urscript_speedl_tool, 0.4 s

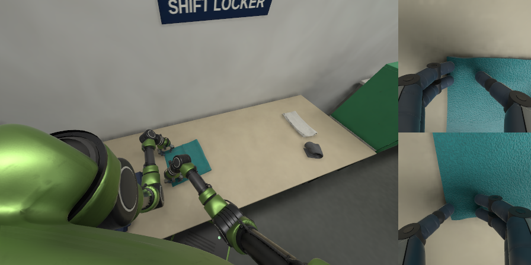R -155 864 280, 0 100 0, 93 0 36, 30, tips 0 -24 146, 12 23 147, -12 23 147. L -237 864 487, 0 100 0, 93 0 37, 30, tips 0 24 145, 12 -23 147, -12 -23 147. Base. Head 22 52. Camera 1686, 0 79 61, 100 0 0

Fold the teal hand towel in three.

speedl(in_tool([0.001, -0.001, 0.014, 0.00, 0.00, 0.00]), a=5) # right
rq_move(196) # right
set_thumb([0.000, 0.000, 0.000]) # right
set_index([0.000, 0.000, 0.000]) # right
set_middle([0.000, 0.000, 0.000]) # right
speedl(in_tool([0.000, 0.000, 0.005, 0.00, 0.00, 0.00]), a=5) # left
rq_move(195) # left
set_thumb([0.000, 0.000, 0.000]) # left
set_index([0.000, 0.000, 0.000]) # left
set_middle([0.000, 0.000, 0.000]) # left
set_base([0.000, 0.000, 0.000])
set_head([0.00, 0.00])
